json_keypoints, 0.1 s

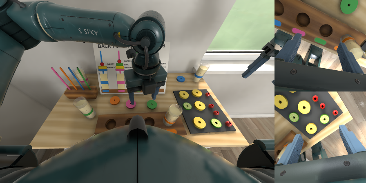R 338 -413 269, -1 0 -100, -43 -90 0, 72. L 302 -21 200, 0 0 -100, 26 -96 0, 72. Base. Head 0 50. Camera 106 0 471, 64 0 -77, 0 -100 0
{"right": {"points": [338.4, -412.9, 389.5, 357.4, -371.1, 269.4, 318.1, -454.3, 269.6]}, "left": {"points": [302.5, -21.1, 319.8, 314.5, -65.5, 199.9, 290.3, 22.8, 199.7]}, "base": [0.0, 0.0, 0.000], "head": [0.002, 0.872]}

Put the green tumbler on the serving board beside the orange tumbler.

{"right": {"points": [338.1, -412.3, 389.4, 357.0, -370.7, 269.3, 317.8, -453.9, 269.5]}, "left": {"points": [309.1, 32.5, 315.2, 320.9, -11.2, 195.0, 296.6, 77.1, 195.5]}, "base": [-0.1, -0.1, 0.000]}
